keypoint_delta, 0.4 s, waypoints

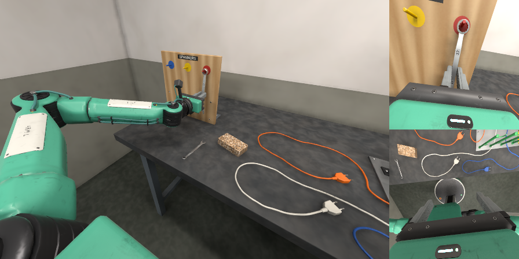R 299 3 136, 0 100 0, 87 0 -49, 110. L 33 251 630, 54 -2 84, 84 1 -54, 13. Base. Head 29 35. Camera 413, 0 58 82, 100 0 0

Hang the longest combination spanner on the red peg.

R500500500500500500500500500 L500500500524501485476500516 B500500500 E499499
